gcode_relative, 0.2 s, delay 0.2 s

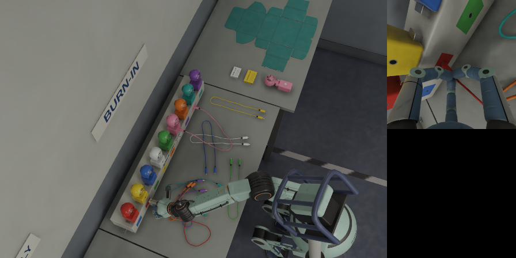R 688 295 39, 74 -3 -67, -68 0 -74, 1, tips 0 -6 129, 8 5 132, -9 5 132. Base. Camera 211 709 1868, 22 -42 -88, -92 -39 -4

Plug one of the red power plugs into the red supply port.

G91 G1 X1.1 Y0.0 Z0.0 A0.0 B0.0 C0.0 S0.0
